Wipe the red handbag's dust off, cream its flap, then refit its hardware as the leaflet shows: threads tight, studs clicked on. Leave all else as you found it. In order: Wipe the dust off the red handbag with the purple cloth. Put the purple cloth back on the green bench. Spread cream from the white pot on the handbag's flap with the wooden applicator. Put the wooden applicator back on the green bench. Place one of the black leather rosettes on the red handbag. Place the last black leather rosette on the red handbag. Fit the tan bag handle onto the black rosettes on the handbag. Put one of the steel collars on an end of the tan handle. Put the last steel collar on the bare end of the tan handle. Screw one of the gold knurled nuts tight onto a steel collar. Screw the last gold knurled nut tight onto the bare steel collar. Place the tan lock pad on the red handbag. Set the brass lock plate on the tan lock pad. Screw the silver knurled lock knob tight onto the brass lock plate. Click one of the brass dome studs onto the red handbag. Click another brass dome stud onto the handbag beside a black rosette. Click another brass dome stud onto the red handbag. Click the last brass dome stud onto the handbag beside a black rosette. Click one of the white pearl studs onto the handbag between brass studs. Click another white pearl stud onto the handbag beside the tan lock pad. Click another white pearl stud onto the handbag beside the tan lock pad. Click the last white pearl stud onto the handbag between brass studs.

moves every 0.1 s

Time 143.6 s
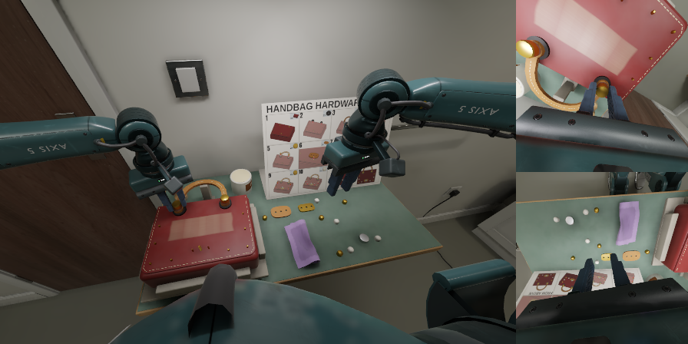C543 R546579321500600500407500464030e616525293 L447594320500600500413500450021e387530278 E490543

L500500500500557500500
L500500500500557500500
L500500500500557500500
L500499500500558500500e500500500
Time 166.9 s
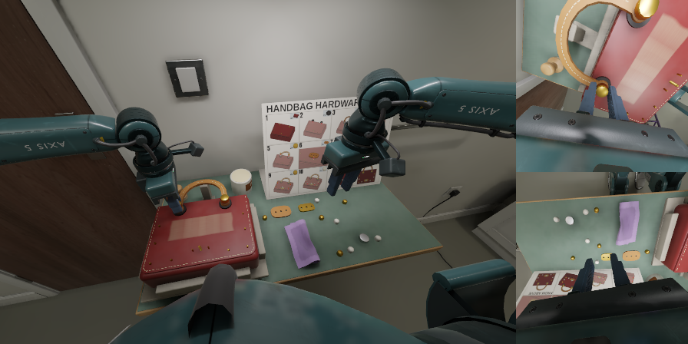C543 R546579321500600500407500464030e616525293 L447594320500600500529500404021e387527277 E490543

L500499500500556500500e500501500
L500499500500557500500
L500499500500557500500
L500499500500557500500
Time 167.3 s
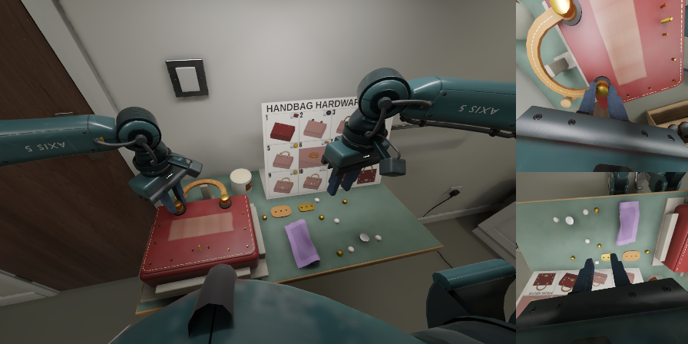C543 R546579321500600500407500464030e616525293 L447594320500600500450500413021e387528277 E490543

L500499500500557500500e500500500
L500499500500558500500
L500499500500558500500
L500499500500555500500
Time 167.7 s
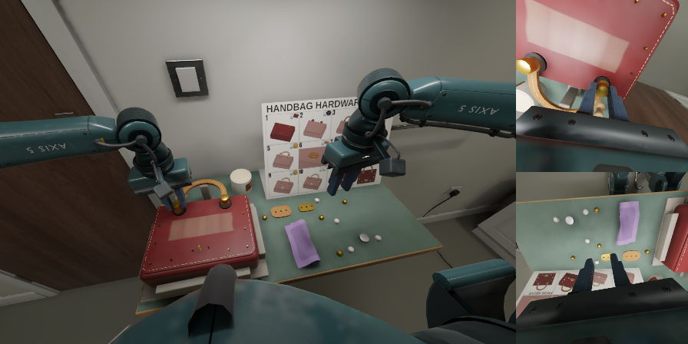C543 R546579321500600500407500464030e616525293 L447594320500600500402500479021e387529278 E490543

L500499500500541500500
L500499500500528500500
L500499500500521500500
L500499500500519500500
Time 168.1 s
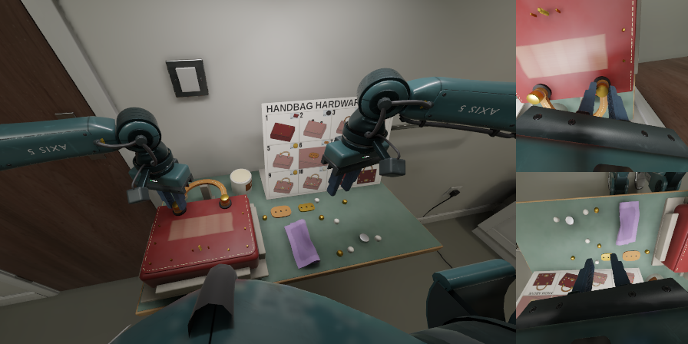C543 R546579321500600500407500464030e616525293 L447594320500600500402500520021e387531278 E490543

L500499500500518500500e499497499
L500499500500521500500
L500499500500534500500
L500499500500545500500
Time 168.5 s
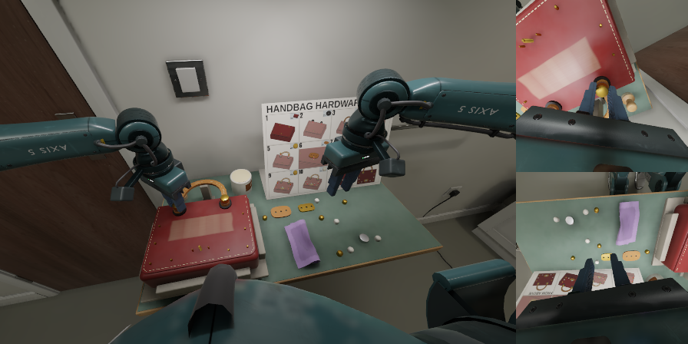C543 R546579321500600500407500464030e616525293 L447594320500600500418500558021e387531278 E490543

L500499500500533500500
L500499500500513500500
hold
L500500500500499500500
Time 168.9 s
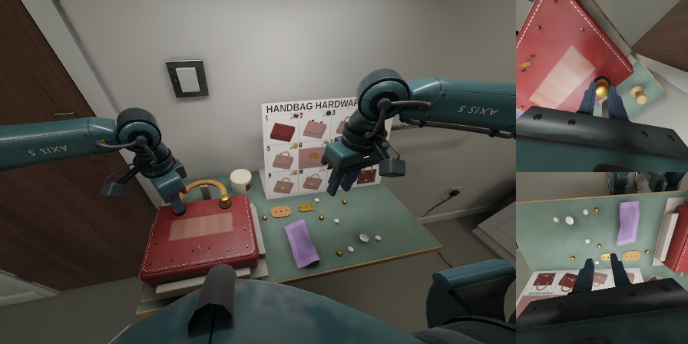C543 R546579321500600500407500464030e616525293 L447594320500600500432500573021e386531278 E490543

hold
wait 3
L500500500500501500500
L500500500500502500500
L500500500500503500500
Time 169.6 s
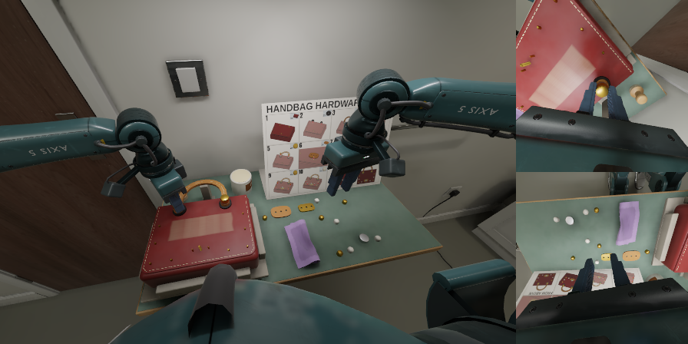C543 R546579321500600500407500464030e616525293 L447594320500600500432500573021e386531278 E490543

L500500500500503500500
hold
hold
L500499500500482500510
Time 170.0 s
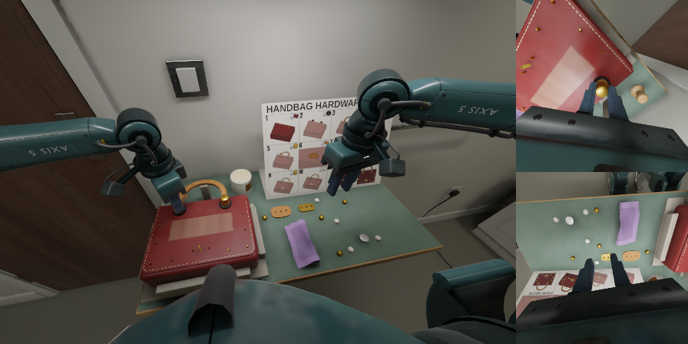C543 R546579321500600500407500464030e616525293 L447594320500600500433500575021e386531278 E490543

L500499500500462500509
L500499500500452500500
L500500500500452500500e499496499
L500500500500452500500
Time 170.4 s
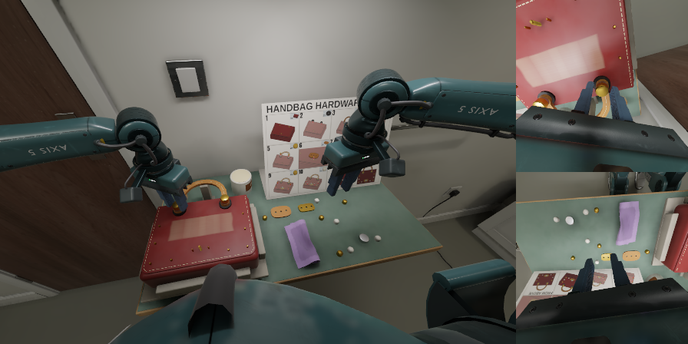C543 R546579321500600500407500464030e616525293 L447594320500600500405500531030e386531278 E490543

L501500500500456500500
L500500500500472500500
L500500500500489500500
hold
